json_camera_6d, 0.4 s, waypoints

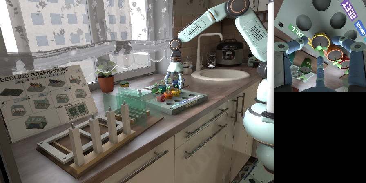R 240 -33 1140, 8 96 28, -61 27 -74, 63, tips 0 -39 146, 34 20 147, -35 20 147. Base. Camera 397, -7 -96 -28
{"arm": {"position": [0.240, -0.033, 1.140], "rotation": [0.786, 0.116, -0.607, -0.614, 0.270, -0.742], "gripper": 0.063, "thumb": [0.000, -0.039, 0.146], "index": [0.034, 0.020, 0.147], "middle": [-0.035, 0.020, 0.147]}, "base": [0.000, 0.000, 0.000]}

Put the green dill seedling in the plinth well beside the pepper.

{"arm": {"position": [0.215, -0.082, 1.139], "rotation": [0.731, 0.139, -0.668, -0.678, 0.259, -0.689], "gripper": 0.064, "thumb": [0.000, -0.040, 0.146], "index": [0.035, 0.020, 0.147], "middle": [-0.035, 0.020, 0.147]}, "base": [0.000, 0.000, 0.000]}
